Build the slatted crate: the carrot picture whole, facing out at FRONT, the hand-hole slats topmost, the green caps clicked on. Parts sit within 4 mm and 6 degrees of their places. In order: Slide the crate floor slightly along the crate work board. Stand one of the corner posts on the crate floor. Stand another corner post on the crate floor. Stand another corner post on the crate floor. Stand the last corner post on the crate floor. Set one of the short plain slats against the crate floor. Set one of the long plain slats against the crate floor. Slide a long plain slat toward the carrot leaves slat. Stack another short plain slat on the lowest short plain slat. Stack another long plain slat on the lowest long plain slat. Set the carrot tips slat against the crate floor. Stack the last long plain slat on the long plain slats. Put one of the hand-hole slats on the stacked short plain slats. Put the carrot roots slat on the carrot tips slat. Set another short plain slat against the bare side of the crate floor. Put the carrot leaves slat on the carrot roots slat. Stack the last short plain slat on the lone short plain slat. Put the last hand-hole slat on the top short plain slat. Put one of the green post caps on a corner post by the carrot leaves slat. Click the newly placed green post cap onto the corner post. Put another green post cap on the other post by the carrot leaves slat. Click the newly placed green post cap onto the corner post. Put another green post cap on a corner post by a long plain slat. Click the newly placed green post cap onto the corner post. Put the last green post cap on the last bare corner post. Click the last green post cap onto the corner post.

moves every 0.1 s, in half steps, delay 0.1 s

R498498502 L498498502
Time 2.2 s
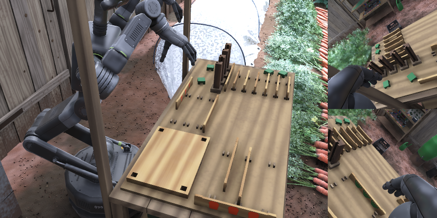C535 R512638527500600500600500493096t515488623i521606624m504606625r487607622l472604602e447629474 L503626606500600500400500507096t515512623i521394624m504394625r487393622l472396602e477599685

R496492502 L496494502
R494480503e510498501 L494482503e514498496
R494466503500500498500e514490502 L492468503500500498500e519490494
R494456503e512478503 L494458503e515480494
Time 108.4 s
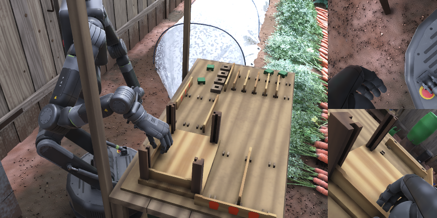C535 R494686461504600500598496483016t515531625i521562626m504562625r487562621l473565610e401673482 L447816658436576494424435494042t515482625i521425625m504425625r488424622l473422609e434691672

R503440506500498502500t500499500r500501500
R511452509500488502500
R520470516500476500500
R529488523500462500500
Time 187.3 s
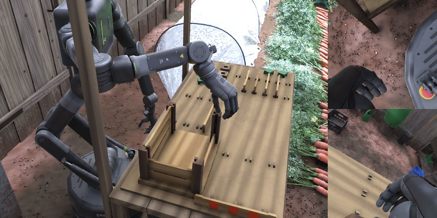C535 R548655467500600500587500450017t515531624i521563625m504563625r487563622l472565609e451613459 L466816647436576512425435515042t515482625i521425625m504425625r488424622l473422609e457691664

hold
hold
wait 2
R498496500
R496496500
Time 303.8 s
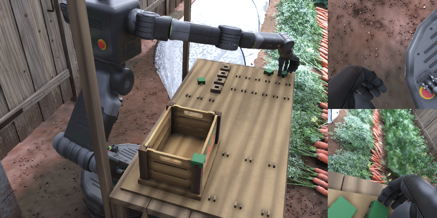C535 R650695606500600500572500570040t515520625i521574626m504575625r488575621l472577609e564628559 L409816666458576450450435443042t515482625i521425625m504425625r488424622l473422609e390691667

Rt500503500i500496500m500497500r500498500l500497500
Rt500505500i500494500m500495500r500495500l500495500
Rt500505500i500494500m500495500l500495500
Rt500501500i500499500m500495500r500496500l500495500
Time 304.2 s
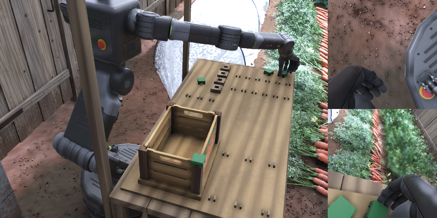C535 R650695606500600500572500570034t515522625i521570626m504571625r488572621l472573609e564628559 L409816666458576450450435443042t515482625i521425625m504425625r488424622l473422609e390691667

Rt500504499i500497499m500499500r500494500l500494500
Rt501512497i500493498m500499499
Rt501520495i500490497m500497498
Rt501521494i500489497m500495498
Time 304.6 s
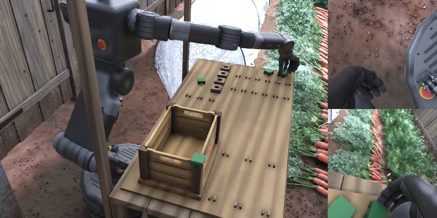C535 R650695606500600500572500570032t515523624i521570625m504571625r488565621l472567609e564628559 L409816666458576450450435443042t515482625i521425625m504425625r488424622l473422609e390691667

Ri500488497r500499500
Rt502519495m500494498
Ri499487497
hold
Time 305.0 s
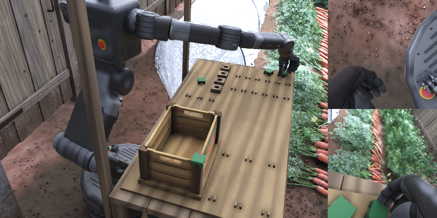C535 R650695606500600500572500570031t515524624i521570625m504571625r488564621l472567609e564628559 L409816666458576450450435443042t515482625i521425625m504425625r488424622l473422609e390691667

hold
R498482500
R496464500
R493452495500504500500
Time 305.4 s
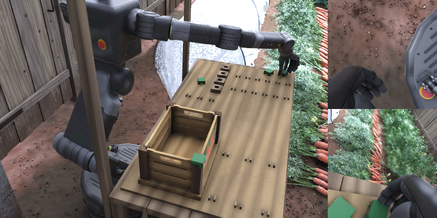C535 R650692606500600500572500570031t515524624i521570625m504571625r488564621l472567609e564628559 L409816666458576450450435443042t515482625i521425625m504425625r488424622l473422609e390691667

R490450485500508500500
R482458466500518500500
R472470449500528500500
R462472430500540500500
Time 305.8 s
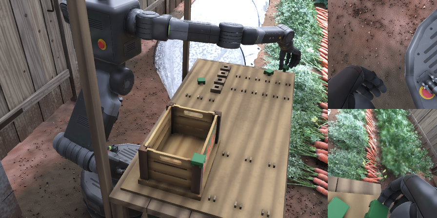C535 R647684601500600500578500562031t515524624i521570625m504571625r488564621l472567609e563622549 L409816666458576450450435443042t515482625i521425625m504425625r488424622l473422609e390691667

R454470417500548500500
R449468407502554500500
R447466403502556502500
R446464399500558502500
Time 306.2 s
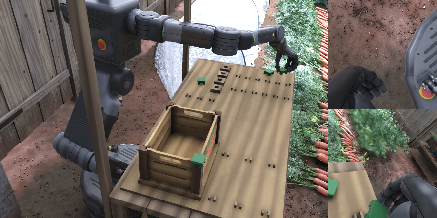C535 R637678582501600500595499530031t515524624i521570625m504571625r488564621l472567609e555618527 L409816666458576450450435443042t515482625i521425625m504425625r488424622l473422609e390691667

R446466399498560502500e450508429
R449466401498558502500e451514441 Le498500502
R448466399500558502500e452514447
R449466401500558502500e455508455
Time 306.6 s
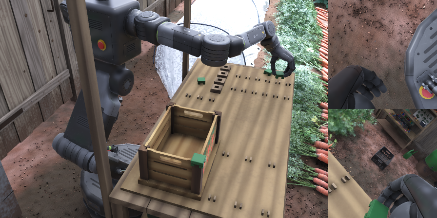C535 R626670559501600501599499486031t515524624i521570625m504571625r488564621l472567609e544620510 L409816666458576451450435443042t515482625i521425625m504425625r488424622l473422609e389691667

R449468401498558502500e457508460
R451468407498556502500e462506468
R454470413498552502500e467506472
R462474428498544502500
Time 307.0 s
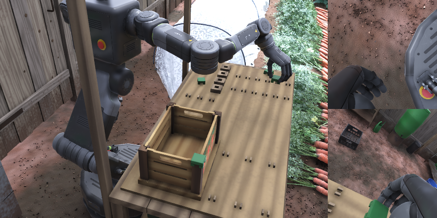C535 R615664538501600501584500446031t515524624i521570625m504571625r488564621l472567609e534622501 L409816666458576450450435443042t515482625i521425625m504425625r488424622l473422609e389691667

R469478443500534502500
R480484462500524502500
R487490477498516502500
R495494491
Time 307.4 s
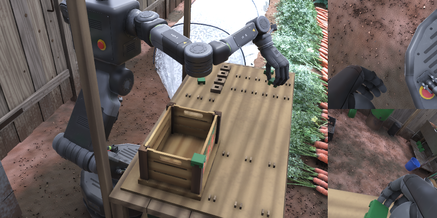C535 R609660526501600501570500428031t515524624i521570625m504571625r488564621l472567609e528622497 L409816666458576451450435443042t515482625i521425625m504425625r488424622l473422609e389691667

hold
hold
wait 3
R501498506
hold
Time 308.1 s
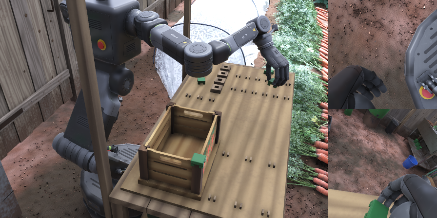C535 R608660525500600500568500427031t515524624i521570625m504571625r488564621l472567609e528622497 L409816666458576451450435443042t515482625i521425625m504425625r488424622l473422609e389691667

hold
hold
B502503495
B509511482
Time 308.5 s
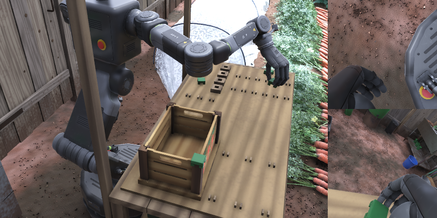C535 R609660525500600500568500427031t515524624i521570625m504571625r488564621l472567609e528622497 L409816666458576450450435443042t515482625i521425625m504425625r488424622l473422609e389691667

B518522464
R495494513 B525532449
B530537441
B530537441
